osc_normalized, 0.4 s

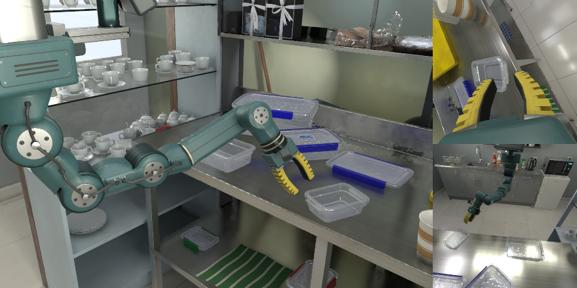R 566 -285 116, 36 -45 -82, -84 22 -49, 39. Base. Camera -261 -746 612, 67 63 -38, 69 -73 0

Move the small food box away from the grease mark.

[-0.004, -0.047, 0.002, -0.010, -0.004, -0.016, 0.17, 0.000, 0.000, 0.000]
